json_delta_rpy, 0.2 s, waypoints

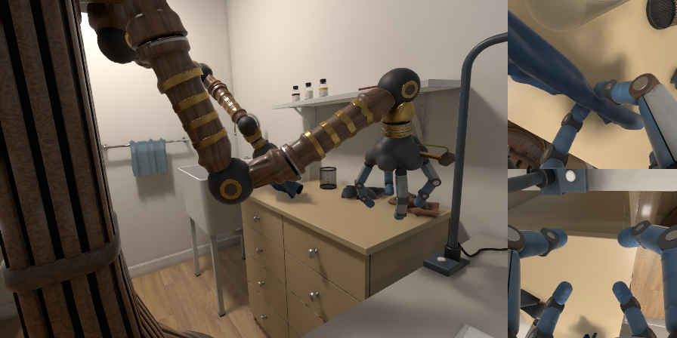R 614 -407 270, 21 13 -97, -67 74 -5, 89, tips 0 -54 179, 54 0 179, 0 54 179, -54 0 179. L 660 158 236, 50 -6 -86, 87 3 50, 12, tips 0 17 177, 140 0 161, 0 -15 176, -140 0 161. Base. Camera 0 -781 494, 48 86 -18, 86 -50 -7

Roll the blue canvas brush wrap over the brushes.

{"right": {"position": {"x": 0.1, "y": -0.1, "z": -0.1}, "rotation": {"roll": 0.1, "pitch": 0.0, "yaw": 0.0}, "thumb": {"thumb_x": 0.0, "thumb_y": -0.1, "thumb_z": 0.0}, "index": {"index_x": 0.1, "index_y": 0.0, "index_z": -0.1}, "middle": {"middle_x": 0.0, "middle_y": 0.1, "middle_z": -0.1}, "ring": {"ring_x": -0.1, "ring_y": 0.0, "ring_z": -0.1}}, "left": {"position": {"x": 0.6, "y": 0.1, "z": -0.5}, "rotation": {"roll": -1.1, "pitch": -2.3, "yaw": 0.0}, "grip": 0.00, "thumb": {"thumb_x": 0.0, "thumb_y": -3.5, "thumb_z": -1.9}, "index": {"index_x": -0.1, "index_y": 0.0, "index_z": 0.1}, "middle": {"middle_x": 0.2, "middle_y": 4.6, "middle_z": -2.4}, "ring": {"ring_x": 0.7, "ring_y": 0.0, "ring_z": 0.2}}, "base": {"forward": 0.2, "left": -0.1, "turn_left": 0.0}}
